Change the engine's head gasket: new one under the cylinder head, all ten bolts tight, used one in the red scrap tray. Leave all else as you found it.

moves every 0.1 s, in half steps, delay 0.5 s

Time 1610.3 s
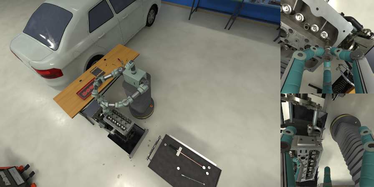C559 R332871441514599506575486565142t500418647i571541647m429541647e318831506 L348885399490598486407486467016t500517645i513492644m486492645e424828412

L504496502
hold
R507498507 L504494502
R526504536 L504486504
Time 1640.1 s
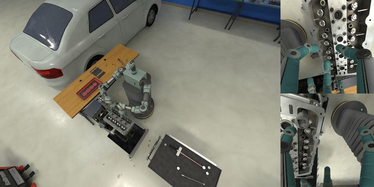C559 R377881422514599507575485564142t500417646i571541647m429541647e334838479 L405877389490599486475484404044t500531647i526485646m475485647e479813382

R519496474t500502501
R522492439
R521490433
R515488430t500494498
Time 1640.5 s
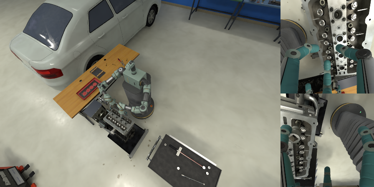C559 R373882435514599505575486565142t500415645i571541647m429541647e327840490 L405876389490598486475484405044t500531647i526485646m475485647e479812382

R497488432t500486495
R483496474t500484494
R481500528t500494498
R477502565t500501500
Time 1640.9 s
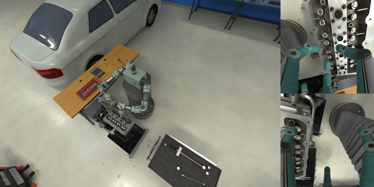C559 R376882433514599506576485564142t500428650i571541647m429541647e331840484 L405876389490598486475484405044t500531647i526485646m475485647e479812382

R475502573e465514554
R490506573t500506503e471518551
R509510567t500511505
R521502524t500510504
